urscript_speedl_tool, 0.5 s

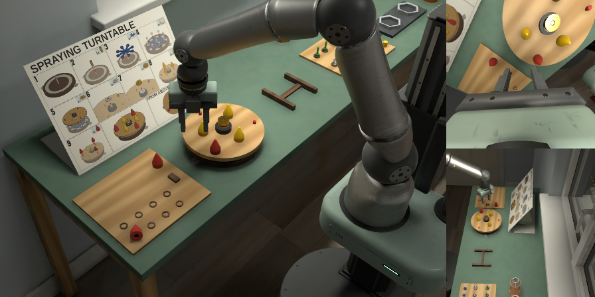R -65 846 959, 0 100 0, 100 0 3, 44. Camera 978, 0 69 72, 100 -1 0

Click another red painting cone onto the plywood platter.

speedl(in_tool([0.000, -0.178, 0.059, 0.00, 0.00, 0.00]), a=5)
rq_move(153)
